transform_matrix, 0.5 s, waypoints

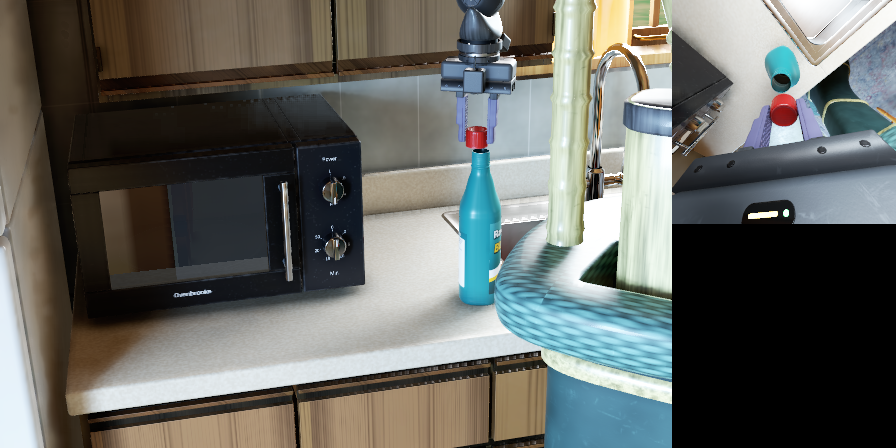R 225 411 468, 0 2 -100, 25 -97 -2, 34. Camera -1191 -263 913, 78 52 -35, 55 -84 -4
matrix: 0.967 0.254 -0.002 0.225 0.254 -0.967 0.016 0.411 0.002 -0.016 -1.000 0.468; gripper: 0.034

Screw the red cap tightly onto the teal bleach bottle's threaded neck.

matrix: 0.967 0.253 -0.003 0.251 0.253 -0.967 0.016 0.416 0.002 -0.016 -1.000 0.458; gripper: 0.000
